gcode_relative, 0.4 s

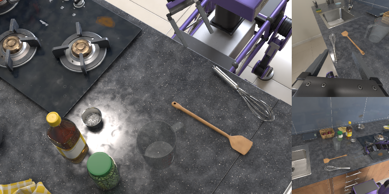R 401 134 1057, 30 77 -57, 86 -47 -19, 80. Camera 1082 600 2243, -31 -35 -88, -61 79 -10

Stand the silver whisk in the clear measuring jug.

G91 G1 X-2.4 Y1.0 Z-7.1 A-0.6 B-0.5 C2.1 S80.0
